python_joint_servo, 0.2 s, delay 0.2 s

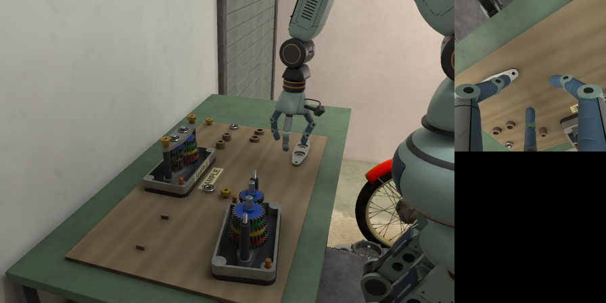R joints 6 29 128 7 16 -44, 372 -36 866, 2 2 -100, 86 51 3, 70, tips 0 -44 146, 37 21 146, -37 21 146. Torso joints 303. Base. Camera 197 990 1353, 30 -84 -45, -94 -33 -1
arm.servo_j([0.108, 0.510, 2.230, 0.126, 0.285, -0.767])
arm.gripper.move(0.070)
arm.move_thumb(0.000, -0.044, 0.146)
arm.move_index(0.037, 0.021, 0.146)
arm.move_middle(-0.037, 0.021, 0.146)
torso.move(0.303)
base.move(0.000, 0.000, 0.000)

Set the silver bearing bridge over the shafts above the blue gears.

arm.servo_j([0.279, 0.575, 2.210, 0.207, 0.238, -0.710])
arm.gripper.move(0.072)
arm.move_index(0.038, 0.022, 0.146)
arm.move_middle(-0.038, 0.022, 0.146)
